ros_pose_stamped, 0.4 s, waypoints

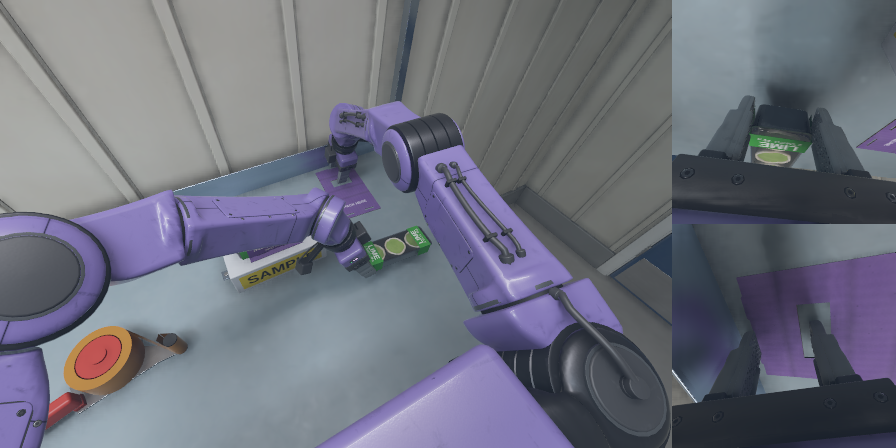R 717 -350 22, 29 -2 -96, -95 7 -29, 50. L 398 -243 56, -3 -43 -90, 100 -8 0, 57. Base. Camera 117 -35 605, 56 -29 -78, -46 -89 0
right_pose: {position: {x: 0.7167, y: -0.3500, z: 0.0218}, orientation: {x: -0.672, y: 0.726, z: -0.108, w: 0.100}}
right_gripper: {position: 0.0502}
left_pose: {position: {x: 0.3975, y: -0.2427, z: 0.0557}, orientation: {x: 0.718, y: 0.660, z: -0.162, w: 0.150}}
left_gripper: {position: 0.0570}
base: {forward: 0.0000, left: 0.0000, turn_left: 0.000}

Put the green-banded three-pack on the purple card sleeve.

right_pose: {position: {x: 0.6876, y: -0.3480, z: 0.0216}, orientation: {x: -0.670, y: 0.727, z: -0.108, w: 0.102}}
right_gripper: {position: 0.0505}
left_pose: {position: {x: 0.3981, y: -0.2433, z: 0.0556}, orientation: {x: 0.718, y: 0.660, z: -0.162, w: 0.150}}
left_gripper: {position: 0.0400}
base: {forward: 0.0001, left: 0.0000, turn_left: 0.000}
